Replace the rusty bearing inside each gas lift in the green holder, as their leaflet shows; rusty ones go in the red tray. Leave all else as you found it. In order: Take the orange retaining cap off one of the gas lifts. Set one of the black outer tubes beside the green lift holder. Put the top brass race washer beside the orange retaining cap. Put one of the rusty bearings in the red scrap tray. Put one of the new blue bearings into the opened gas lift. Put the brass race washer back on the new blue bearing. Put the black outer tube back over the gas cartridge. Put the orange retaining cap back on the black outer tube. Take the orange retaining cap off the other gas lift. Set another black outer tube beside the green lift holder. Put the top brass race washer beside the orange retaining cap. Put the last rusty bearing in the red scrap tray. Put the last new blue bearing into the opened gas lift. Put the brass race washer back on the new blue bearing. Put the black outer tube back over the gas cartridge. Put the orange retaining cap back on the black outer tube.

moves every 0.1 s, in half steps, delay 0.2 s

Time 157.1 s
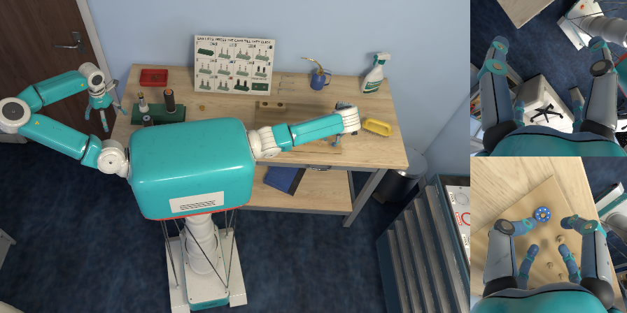C555 R629870535500600499402500481050t500468623i531500623m500531623r468500623e610770481 L379790494499600500598501520126t500573623i573500623m500427623r427500623e335726437

R504500502500498500500 L499498498
hold
hold
R499512498t500504500i495500500m500495500r505500500
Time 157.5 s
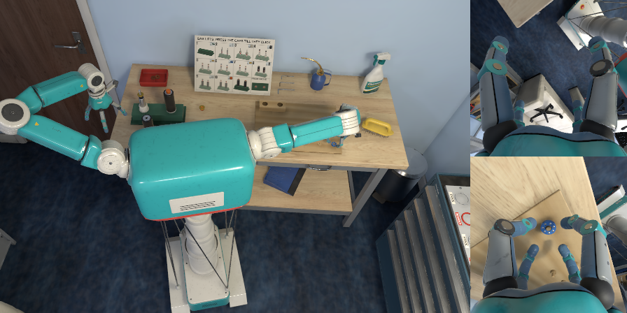C555 R633872535500600500402500480050t500468623i531500623m500531623r468500623e611775482 L379790493499600500598501520126t500573623i573500623m500427623r427500623e335727437

R499526498t500504499i494500498m500494498r506500498
R499532498t500511496i484500494m500484494r516500494
R500526500t500502499i497500499m500497499r503500499
R499514498t500508498i489500497m500489497r511500497
